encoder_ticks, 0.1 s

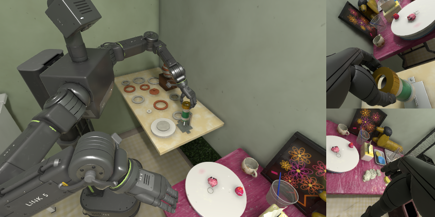R joints -62 76 89 121 87 -81 18, 384 -443 1146, 0 0 -100, 100 0 0, 81, tips 13 -10 103, 18 89 104, 3 90 105, -11 90 102, -24 88 86. L joints 96 51 -110 112 66 -42 36, 520 136 971, 0 0 -100, -81 59 0, 48, tips 12 -7 105, 18 -67 105, 3 -68 106, -11 -62 102, -23 -61 92. Torso joints 755. Base. Camera 411 -611 1574, -3 76 -65, 100 5 2
1343,2915,3061,3430,3036,1130,2251,81,13,-10,103,18,89,104,3,90,105,-11,90,102,-24,88,86,3139,2634,798,3323,2796,1572,2460,48,12,-7,105,18,-67,105,3,-68,106,-11,-62,102,-23,-61,92,755,0,0,2048

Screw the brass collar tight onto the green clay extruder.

1343,2914,3062,3430,3036,1130,2251,81,13,-10,103,18,89,104,3,90,105,-11,90,102,-24,88,86,3131,2631,795,3320,2784,1578,2467,32,15,-47,93,17,-46,101,4,-55,102,-11,-59,101,-23,-62,92,755,0,0,2048
